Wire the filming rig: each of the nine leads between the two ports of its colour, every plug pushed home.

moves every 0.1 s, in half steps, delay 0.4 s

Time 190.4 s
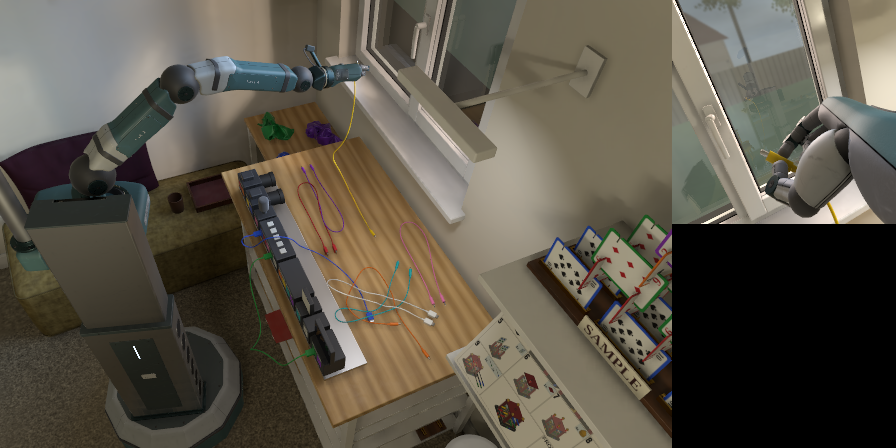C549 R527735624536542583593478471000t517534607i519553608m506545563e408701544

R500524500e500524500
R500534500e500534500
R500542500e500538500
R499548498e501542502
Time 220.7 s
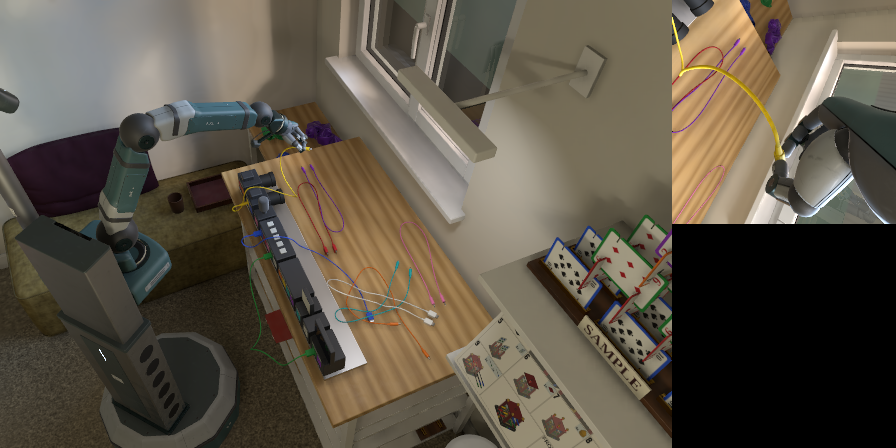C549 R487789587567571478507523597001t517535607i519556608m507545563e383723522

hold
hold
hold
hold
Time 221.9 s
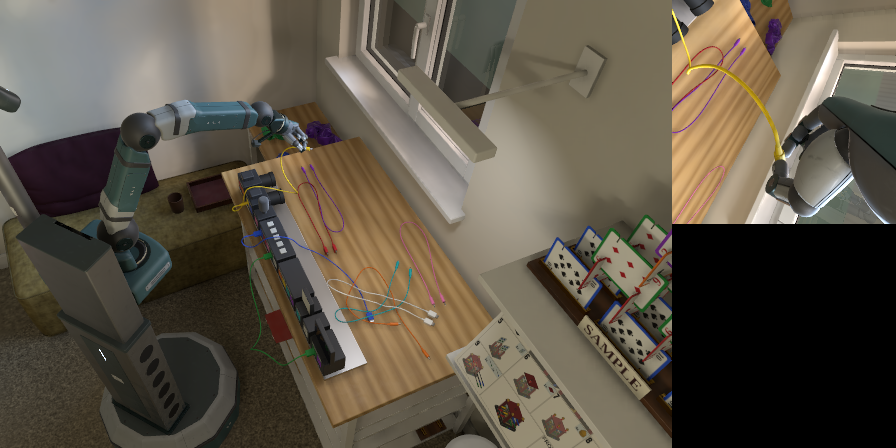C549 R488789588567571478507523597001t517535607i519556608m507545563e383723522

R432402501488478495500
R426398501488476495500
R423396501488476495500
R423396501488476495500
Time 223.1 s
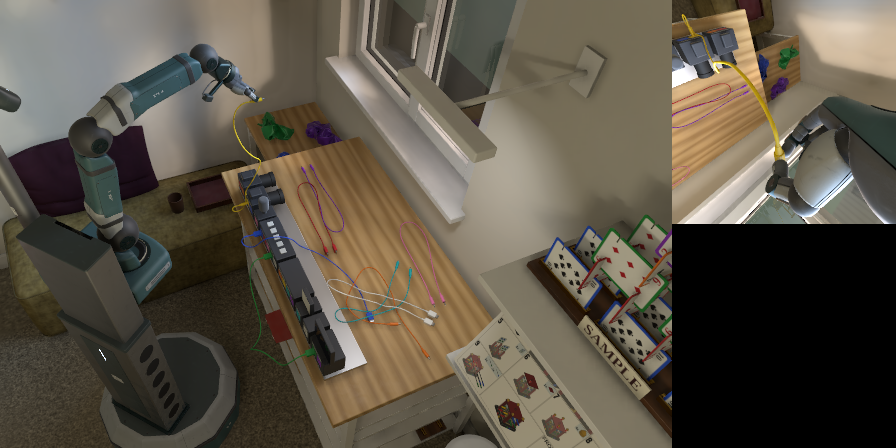C549 R450742585580560495472545585001t517535607i519556608m507545563e358715506

R516608451489498496500
R529614451489500496500
R529610442489502496500
R524606434486502496500
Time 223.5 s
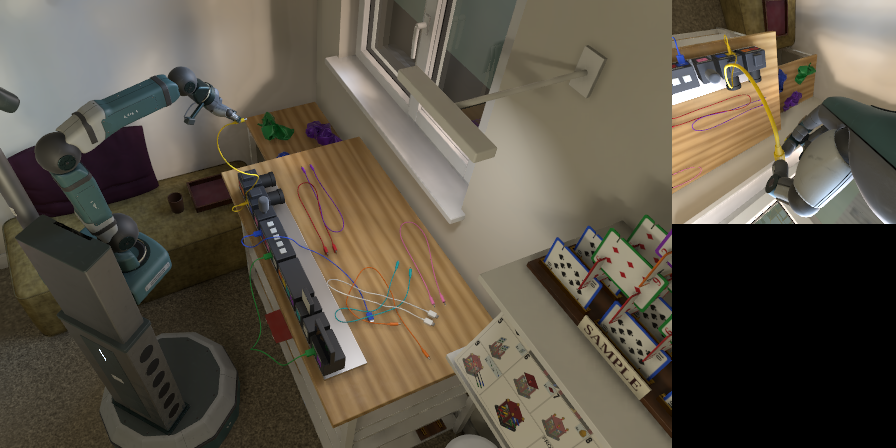C549 R439750571583555498468553579001t517535607i519556608m507545563e344716491

R520598426486504496500
R519596422486504496500
R519598422486504496500
R522602425487506498500
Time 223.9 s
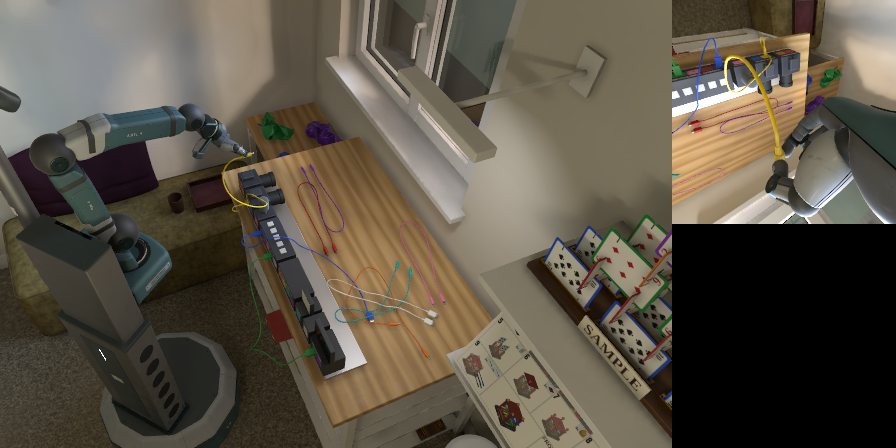C549 R444774560585552493469560574001t517535607i519556608m507545563e341717490

R526606429487506498500
R526608432487504498500
R523610432487504498500
R520610432487504501500
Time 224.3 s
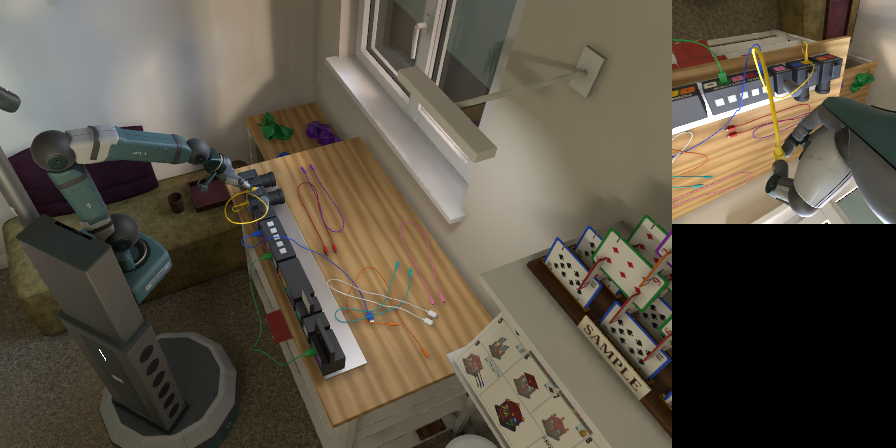C549 R448798542587548486473569567001t517535607i519556608m507545563e340717493

R519610430487504501500
R518608433489504499500
R515608439490504501500
R512608447491504502500
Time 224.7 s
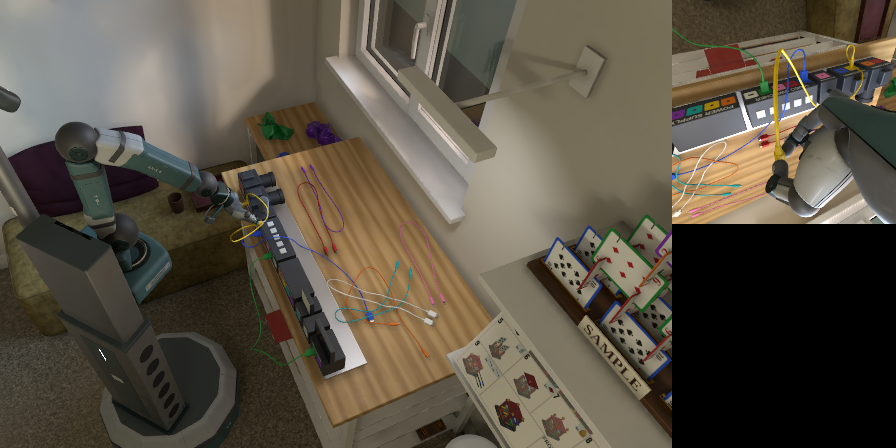C549 R453822528587545479476575562001t517535607i519556608m507545563e352715500

R507608462
R500606476497502500500
R502600487
R510594494500502500500
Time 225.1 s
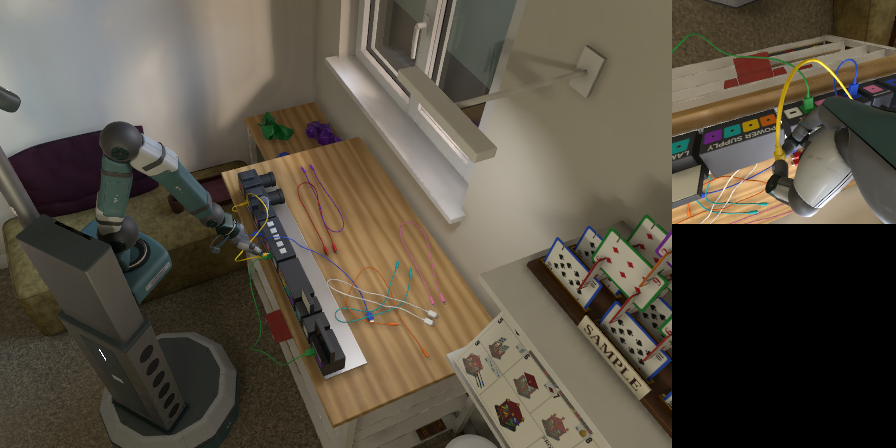C549 R456845514586543473477580556001t517535607i519556608m507545563e376718506

R520582501
R525566507
R522544510500498500500
R515526508
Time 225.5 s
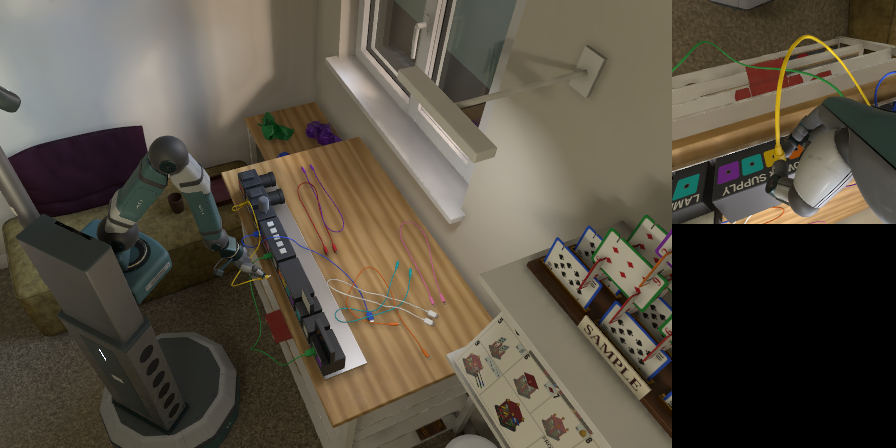C549 R457867510586543471478581555001t517535607i519556608m507545563e402731509

hold
R503502503
hold
R498500501
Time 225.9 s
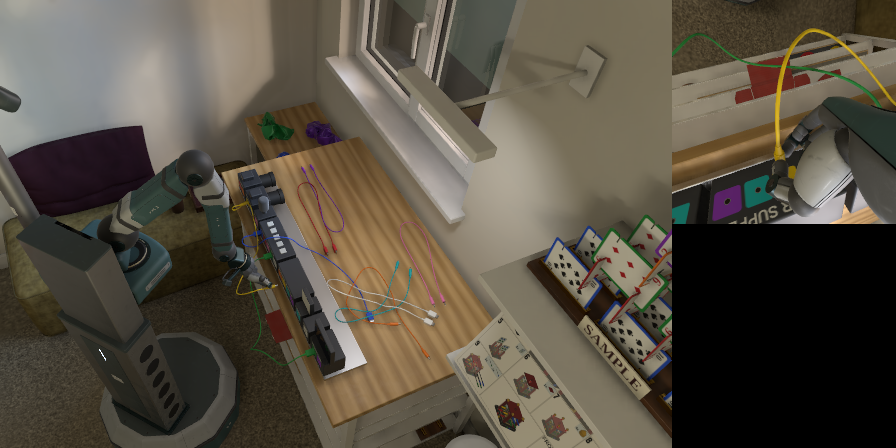C549 R462880511586543471478581555001t517535607i519556608m507545563e417744512

hold
hold
R508500503497494500500
R516500510493490501500
R521500511493488501500
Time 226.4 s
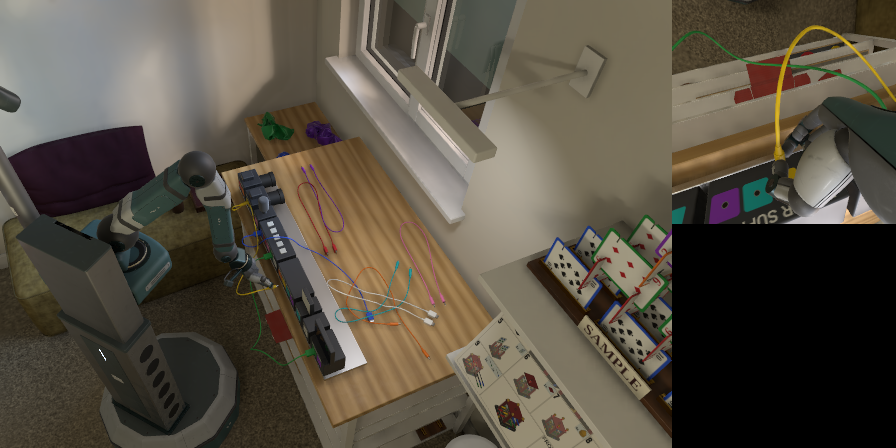C549 R462881511586543471478581555001t517535607i519556608m507545563e418745512

R521500511494490502500
R514500507496494501500
R510500505
R507500505502500499500
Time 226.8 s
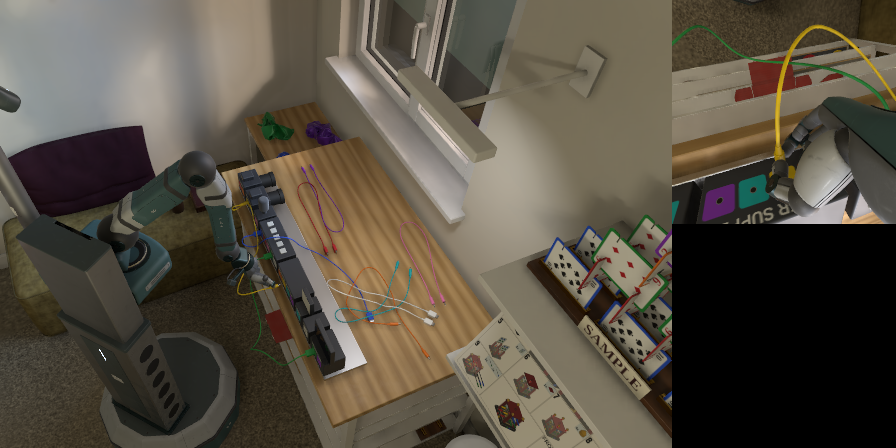C549 R465881512587542474475582551001t517535607i519556608m507545563e418746512

R507500505503502497500
R508502503
R508502503500498500500
R508500503498498501500
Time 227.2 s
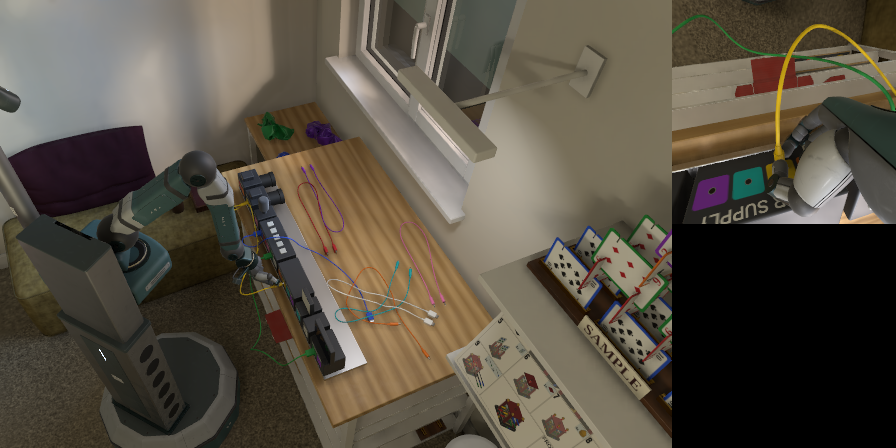C549 R467881514588542477473583548001t518535607i519556608m507545563e418746513

R510500502497498503500
R510500502
hold
R507500502500500500500
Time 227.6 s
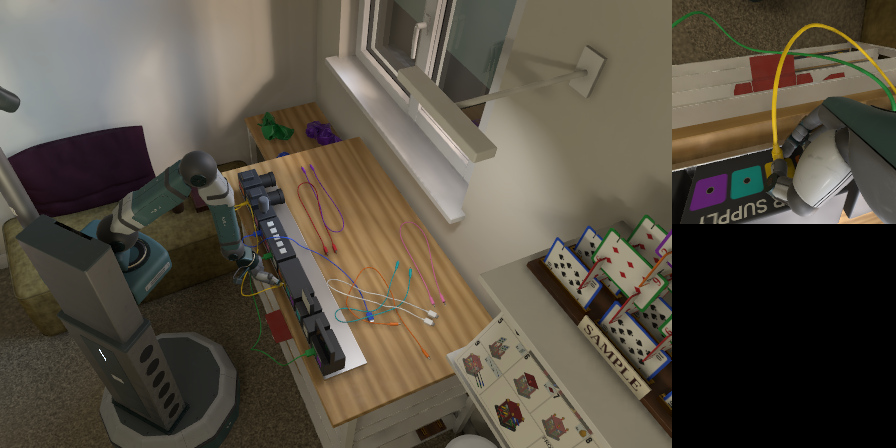C549 R468881514588541476474583549001t519534607i519555608m507545563e418746513

hold
hold
hold
hold
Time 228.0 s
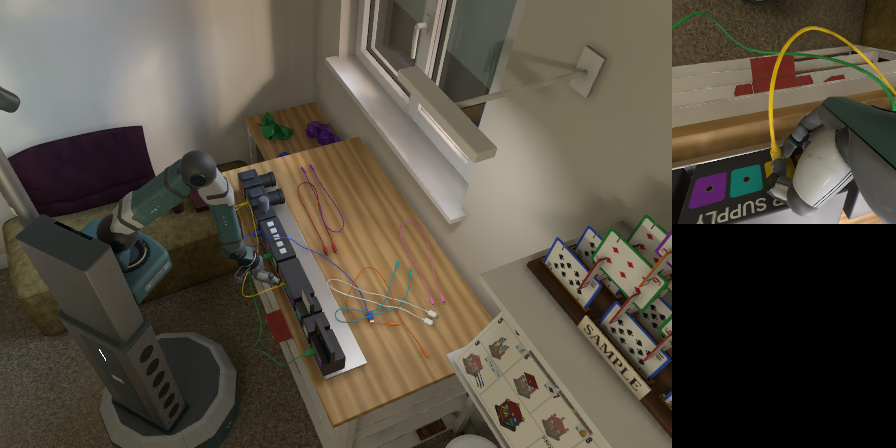C549 R468881515588542477472583548000t519535606i519555607m507545563e418746513

R508498506507508496500t500517490i503484490
R509498508512516495500t502524484i505479484
R508498506510512496500t502524483i505478483
R508500503504504499500t503524484
R510502502498498504500i504482487
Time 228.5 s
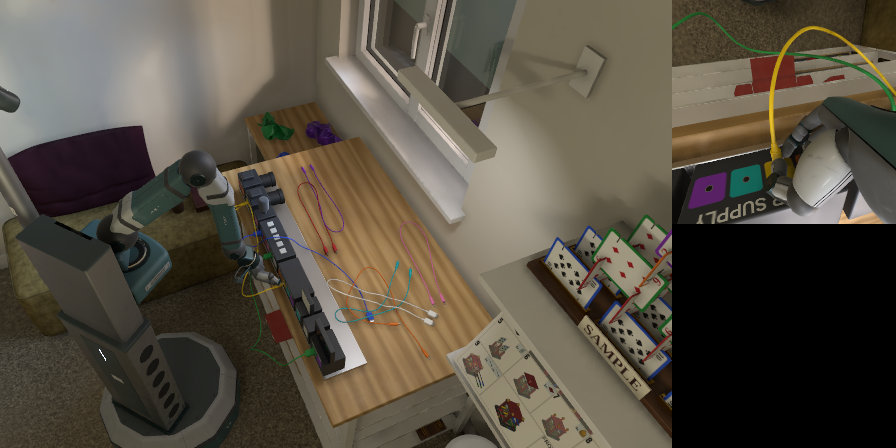C549 R468881515588543477472583548000t519535606i519555607m507545563e418746513

R511500504494492508500
R515500505492490509500t503521486
R518500505494492508500i504481486
R515500505495494504500
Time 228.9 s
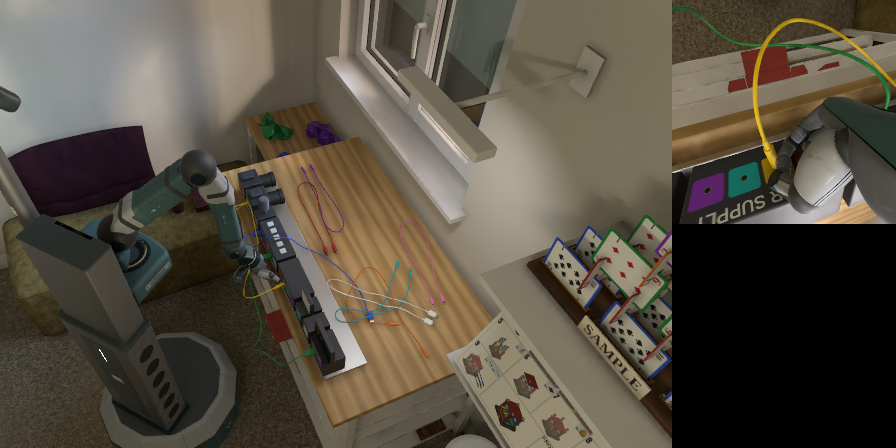C549 R469880516587542473478581555000t518540604i520550605m507545563e418746514

R511502501500498500500
R507504499505506493500i505480485
R503504497509510489500
R503504497506508492500t504521485
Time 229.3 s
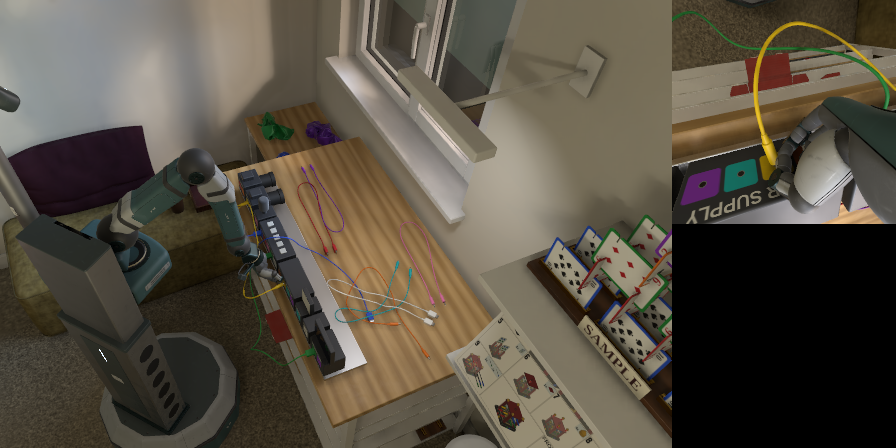C549 R470880517585546476470582549000t518541604i520551605m507545563e417745514

hold
hold
hold
hold
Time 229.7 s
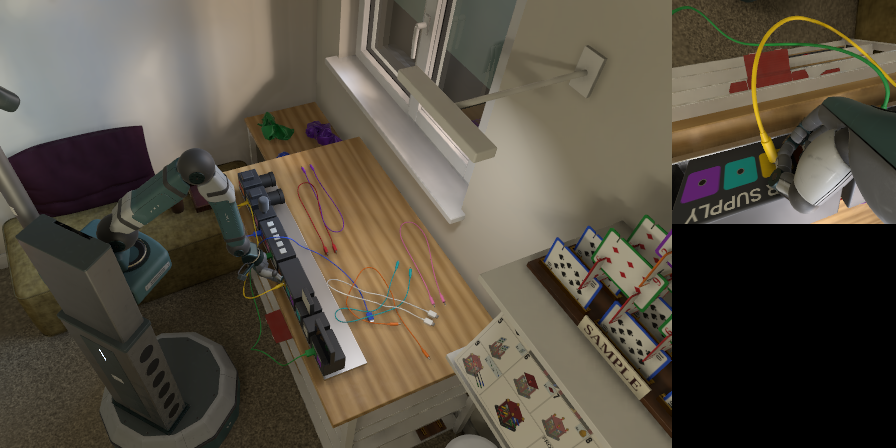C549 R471880517586544474474581552000t518541604i520551606m507545563e417745514

hold
R502504499500500503500i505480485
R496504498500502506500t503514491i503487491m500500502
R489504496499502508500t501501499i500502499m500500505
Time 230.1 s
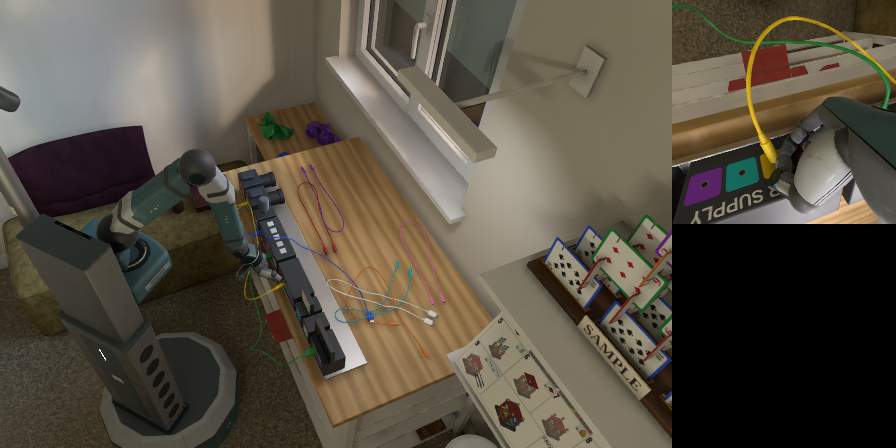C549 R471880516586543474476581553000t518541604i520551606m507545563e418746514

R485504495499502511500t500490502i498513502m500497508
R487502498499502508500t500488502i498514502m500499509
R492502499500502506500t500488503
Rt500493501
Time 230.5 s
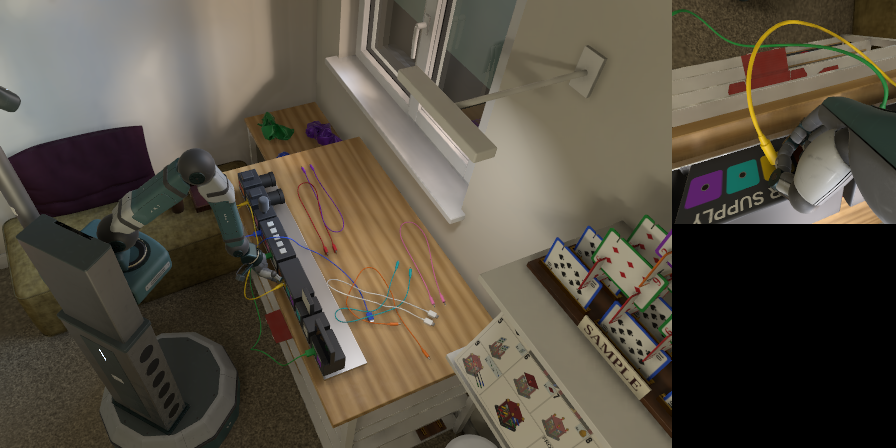C549 R470880516585546473474580554000t518541605i520550606m507545564e417745514

Rt500498500m499500502
hold
Rt500501500m500500501
hold
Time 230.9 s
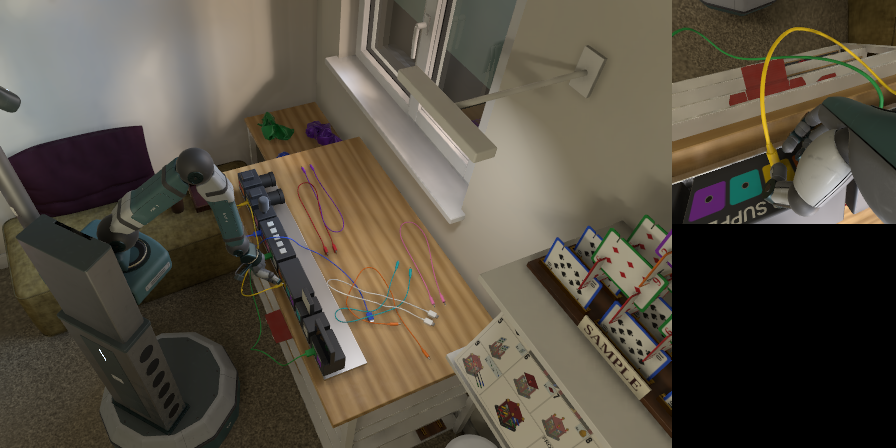C549 R467881515582550472470579554009t518529607i518564608m507543573e416744514

R502504496500502500500
R502508490
R502508490500502500500
R502508490500502500500
R502504493500502500500
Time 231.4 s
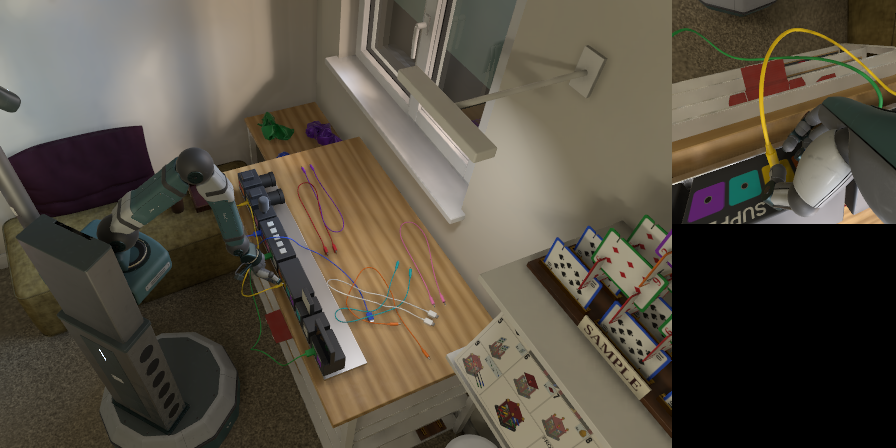C549 R467881515582550472470579554010t518529607i518565608m506543574e416744514

hold
hold
hold
Rt500505500i501495500
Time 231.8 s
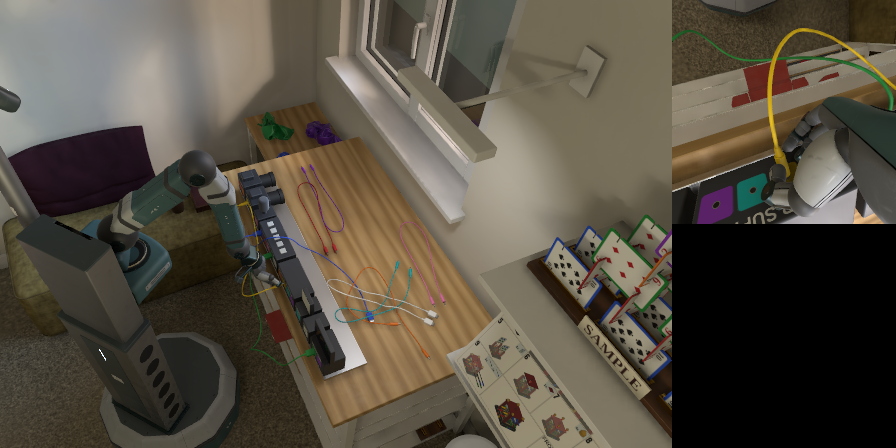C549 R468883513581550470471579554010t518529607i518565608m507543575e418745513

hold
Ri500495500
Rt500498500i500495500
Ri500495500
Ri501495500
Ri501495500
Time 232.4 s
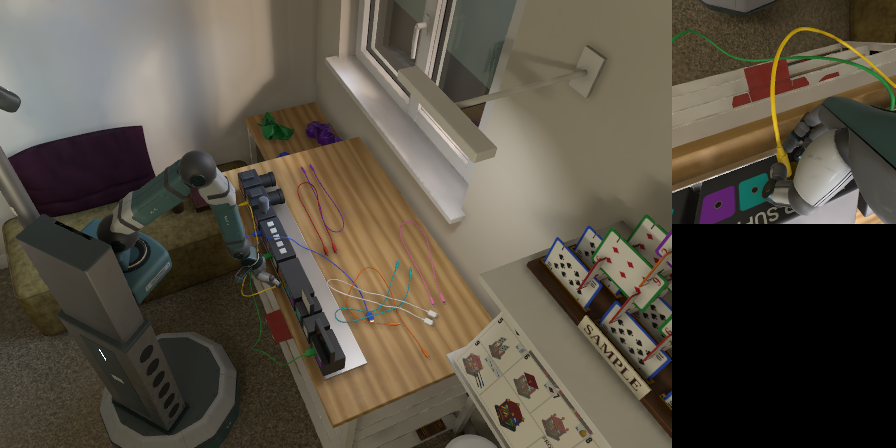C549 R468883513581550470471579554007t518531607i518562608m507543575e418746513

Ri500497500
Rt501507497i501495497m500500499
Rt502516492i503488491m500500497
Rt503524486i505481484
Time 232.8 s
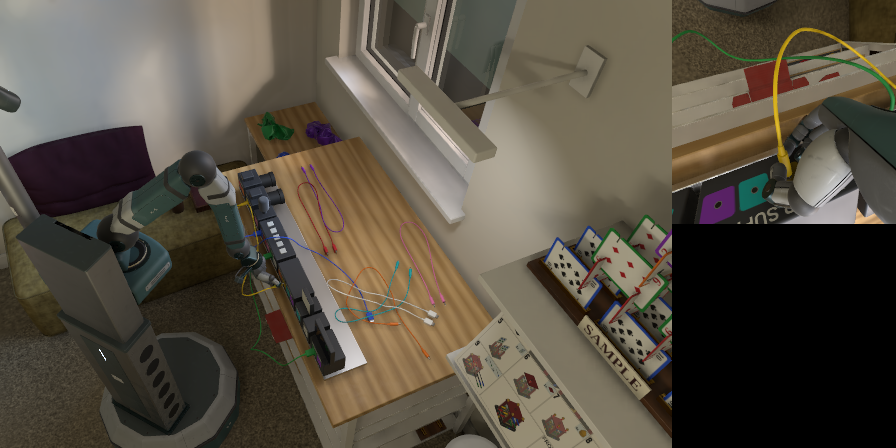C549 R468883513581550470471579554005t518530607i519556608m507543575e418746513

Rt503523486i505480483m500500497
Rt502523486i505478483m500500497
Rm500500497
Rm500500497
